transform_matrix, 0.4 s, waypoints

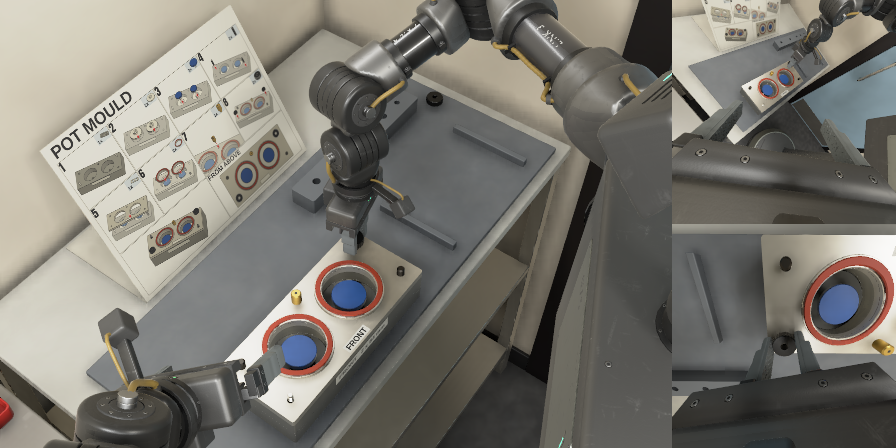R 426 -398 919, -1 0 -100, 15 99 0, 30. L 458 35 1234, -4 -75 -66, -92 -24 32, 110. Base. Camera 223 426 2001, 17 -61 -78, -97 -26 -1
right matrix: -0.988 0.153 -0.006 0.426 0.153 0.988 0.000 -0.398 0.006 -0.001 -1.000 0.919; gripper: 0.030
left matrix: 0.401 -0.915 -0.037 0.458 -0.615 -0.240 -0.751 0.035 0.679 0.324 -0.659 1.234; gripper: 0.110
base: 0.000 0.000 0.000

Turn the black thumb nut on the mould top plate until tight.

right matrix: -0.995 0.098 -0.001 0.430 0.098 0.995 0.002 -0.396 0.001 0.002 -1.000 0.920; gripper: 0.040
left matrix: 0.401 -0.915 -0.037 0.458 -0.615 -0.239 -0.751 0.036 0.679 0.324 -0.659 1.233
